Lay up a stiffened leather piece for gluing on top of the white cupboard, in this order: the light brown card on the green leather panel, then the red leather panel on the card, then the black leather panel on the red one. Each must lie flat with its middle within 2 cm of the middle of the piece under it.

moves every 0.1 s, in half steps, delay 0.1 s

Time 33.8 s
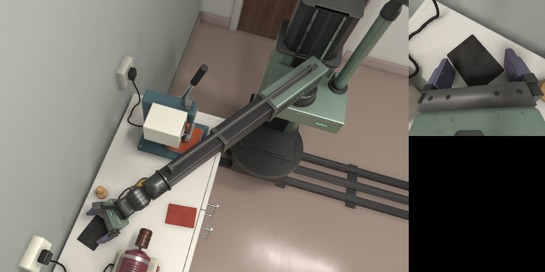C561 R443809328425555462455500589094e498782362

R518504492
R527504487501500497494
R531504486
R531504486
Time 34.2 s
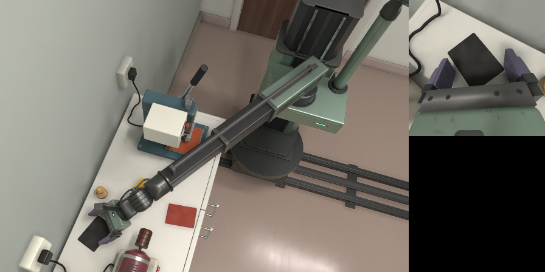C561 R445809327425555463456500590094e501782361

R531504486
R528504489
R523504492
R515504493
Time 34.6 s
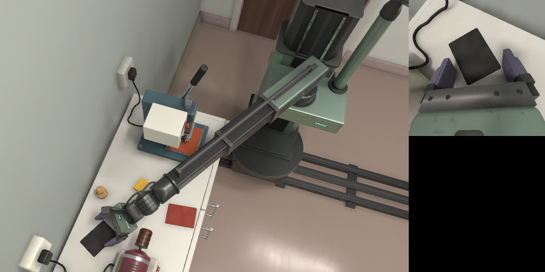C561 R451809324425555463456500590087e506782359

hold
hold
hold
R505498497498498501500
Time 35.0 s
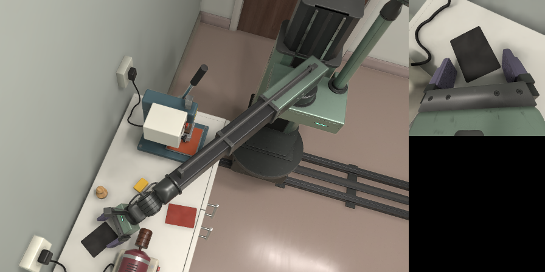C561 R452809324425555463456500590087e507782359

R503494497497496503495
R492492493497492503500
R480496485499488503500
R474498481501486502500
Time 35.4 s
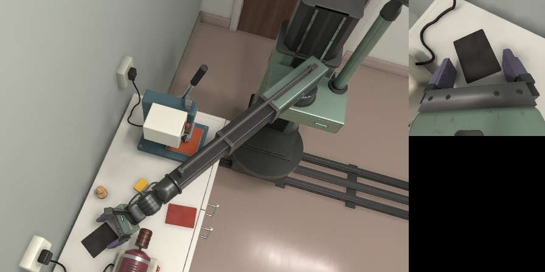C561 R451808322426553459452500588083e507783359

R475500483500486500500
R483502488499490498500
R492502493501494497500
R497506497503498497500
